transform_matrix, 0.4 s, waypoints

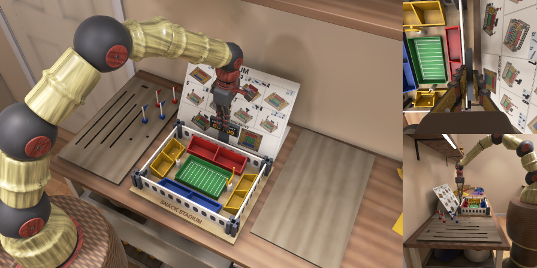R 654 -204 170, 0 0 -100, 100 3 0, 11. Base. Camera -91 -569 1085, 55 34 -76, 51 -86 -1
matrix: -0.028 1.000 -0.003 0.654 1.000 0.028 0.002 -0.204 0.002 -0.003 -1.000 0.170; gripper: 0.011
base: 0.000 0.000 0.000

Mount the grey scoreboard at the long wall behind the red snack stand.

matrix: -0.028 1.000 -0.002 0.654 1.000 0.028 0.000 -0.204 0.000 -0.002 -1.000 0.153; gripper: 0.000
